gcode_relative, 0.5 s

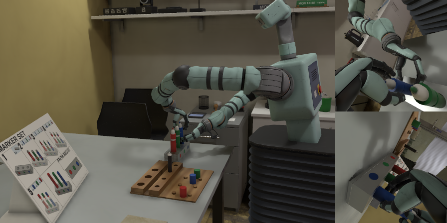R 529 50 67, 91 22 -34, -24 97 0, 20, tips 12 22 104, 20 54 105, 6 55 104. L 539 50 114, 0 2 -100, 43 90 2, 39, tips 13 -13 105, 20 -66 105, 5 -65 105. Base. Camera -231 1540 610, 48 -85 -24, -88 -48 -3

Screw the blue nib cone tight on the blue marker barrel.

T1 G91 G1 X-0.1 Y0.5 Z0.1 A0.0 B0.0 C0.0 S4.7
T1 M100 (thumb) 1.5 0.8 -1.1
T2 G91 G1 X-0.5 Y-1.4 Z-0.2 A-0.2 B0.1 C55.8 S37.7
T2 M100 (thumb) -0.1 -1.1 0.0
T2 M100 (index) 0.0 1.0 -0.2
